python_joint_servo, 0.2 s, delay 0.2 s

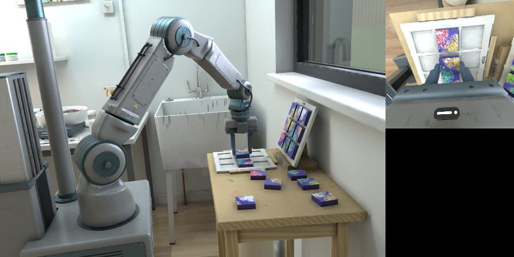R joints -22 34 13 96 -10 51 -44, 514 280 42, 0 0 -100, 99 -13 0, 47. Torso joints 434. Camera 201 -848 434, 12 96 -25, 99 -14 -8
arm.servo_j([-0.386, 0.594, 0.229, 1.682, -0.168, 0.886, -0.760])
arm.gripper.move(0.047)
torso.move(0.434)

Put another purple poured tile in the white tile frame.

arm.servo_j([-0.415, 0.610, 0.194, 1.698, -0.161, 0.846, -0.762])
arm.gripper.move(0.042)
